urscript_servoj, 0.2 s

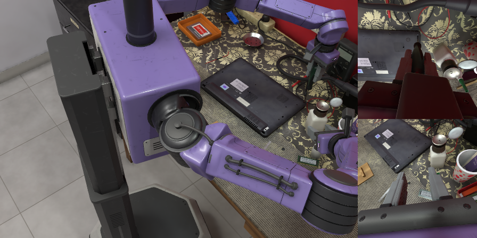R joints 112 57 37 103 4 -35 87, 511 -168 178, 20 79 -58, 97 -24 0, 42. L joints 87 2 77 40 70 95 -159, 637 53 158, -1 0 -100, 21 -98 0, 23. Torso joints 785. Base. Camera -107 -685 1096, 21 59 -78, 94 -34 -1
servoj([1.9494, 0.9978, 0.6463, 1.7932, 0.0727, -0.6173, 1.5125]) # right
rq_move(142) # right
servoj([1.5130, 0.0420, 1.3389, 0.7007, 1.2248, 1.6499, -2.7724]) # left
rq_move(192) # left
set_torso([0.785])
set_base([0.000, 0.000, 0.0000])

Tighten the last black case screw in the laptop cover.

servoj([1.9470, 0.9946, 0.6482, 1.7889, 0.0749, -0.6194, 1.5135]) # right
servoj([1.5075, 0.0369, 1.3327, 0.6911, 1.2311, 1.6420, -2.8608]) # left
rq_move(255) # left
set_base([0.000, 0.000, -0.0003])
